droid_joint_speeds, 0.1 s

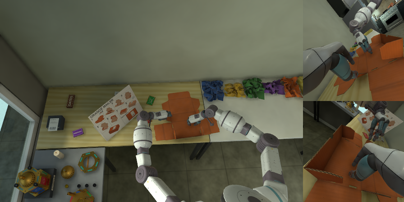R joints 78 34 -75 76 94 -53 -47, 760 -68 824, 0 1 -100, 21 98 1, 10, tips 22 37 153, 23 79 155, 8 55 93. L joints 67 26 -38 53 111 -72 -90, 844 134 887, 14 -50 -85, -5 86 -51, 15, tips 20 -33 153, 23 -83 155, 9 -54 92. Torso joints 514. Base. Camera 130 401 2578, 47 -8 -88, -20 -98 -1

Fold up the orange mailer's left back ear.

[0.01, 0.00, -0.01, 0.03, -0.02, 0.00, 0.03, 0.89, 0.000, 0.000, 0.000, 0.000, 0.000, 0.000, 0.000, 0.000, 0.000, 0.00, 0.01, -0.07, 0.26, -0.15, 0.13, 0.25, 0.95, 0.000, 0.000, 0.000, 0.000, 0.000, 0.000, 0.000, 0.000, 0.000, 0.000, 0.000, -0.001, -0.01]
